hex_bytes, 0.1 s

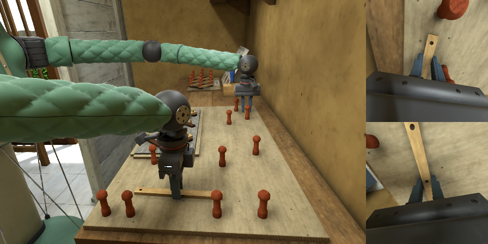R -39 358 439, 0 100 0, 17 0 99, 19. L 279 359 996, 0 100 0, -99 0 15, 19. Camera 387, -3 37 93, 100 7 0

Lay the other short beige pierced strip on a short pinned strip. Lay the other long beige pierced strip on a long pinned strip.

8088067C3800800800FFF7FD8007C3800800800FF1
